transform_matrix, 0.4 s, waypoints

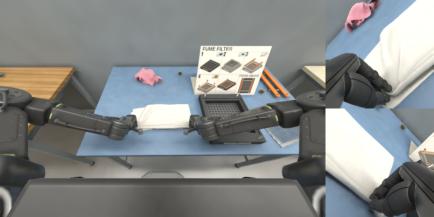R 394 -160 23, 0 0 -100, 100 1 0, 0, tips 13 32 105, 18 41 105, 4 41 106, -11 38 102, -24 39 92. L 394 158 23, 0 0 -100, -100 0 0, 0, tips 12 -31 105, 22 -39 105, 3 -43 106, -11 -38 103, -24 -40 91. Base. Head 0 55. Camera 126 0 580, 57 0 -82, 0 -100 0
right matrix: -0.006 1.000 0.003 0.394 1.000 0.006 -0.003 -0.160 -0.003 0.003 -1.000 0.023; gripper: 0.000; thumb: 0.013 0.032 0.105; index: 0.018 0.041 0.105; middle: 0.004 0.041 0.106; ring: -0.011 0.038 0.102; little: -0.024 0.039 0.092
left matrix: 0.004 -1.000 -0.001 0.394 -1.000 -0.004 0.004 0.158 -0.004 0.001 -1.000 0.023; gripper: 0.000; thumb: 0.012 -0.031 0.105; index: 0.022 -0.039 0.105; middle: 0.003 -0.043 0.106; ring: -0.011 -0.038 0.103; little: -0.024 -0.040 0.091
base: 0.000 0.000 0.000
head: 0.001 0.960

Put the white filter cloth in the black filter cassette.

right matrix: -0.006 1.000 0.002 0.394 1.000 0.006 -0.005 -0.161 -0.005 0.002 -1.000 0.023; gripper: 0.019; thumb: 0.013 0.018 0.105; index: 0.018 0.061 0.106; middle: 0.003 0.061 0.107; ring: -0.012 0.062 0.103; little: -0.026 0.062 0.093
left matrix: 0.003 -1.000 -0.002 0.394 -1.000 -0.003 0.005 0.158 -0.005 0.002 -1.000 0.023; gripper: 0.018; thumb: 0.013 -0.017 0.105; index: 0.018 -0.061 0.107; middle: 0.003 -0.059 0.106; ring: -0.011 -0.060 0.104; little: -0.025 -0.064 0.093
